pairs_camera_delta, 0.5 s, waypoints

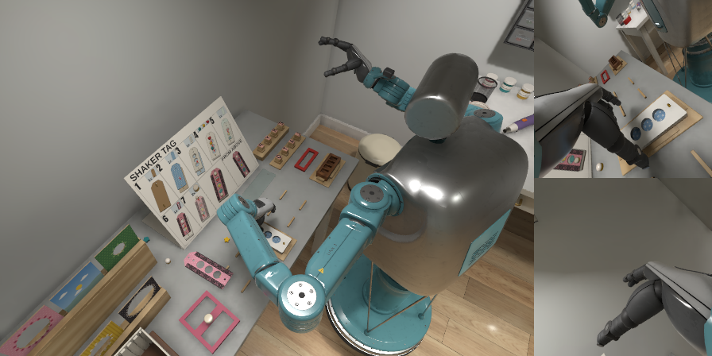R 173 -356 981, -100 2 -8, -5 -95 32, 96, tips 15 -12 123, 21 106 124, 4 106 125. L -12 141 1040, 0 62 79, -55 66 -52, 72, tips 15 13 123, 15 -106 123, 6 -43 74. Base. Camera 975, 0 -62 -79

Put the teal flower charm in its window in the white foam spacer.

L: position x=-28 y=+8 z=-14 rotation rx=+4.0 ry=-11.1 rz=-4.7 grip=-32 thumb thumb_x=+0 thumb_y=-22 thumb_z=-7 index index_x=+0 index_y=+25 index_z=-12 middle middle_x=+0 middle_y=+0 middle_z=+0 | base forward=+0 left=+0 turn_left=+0.0
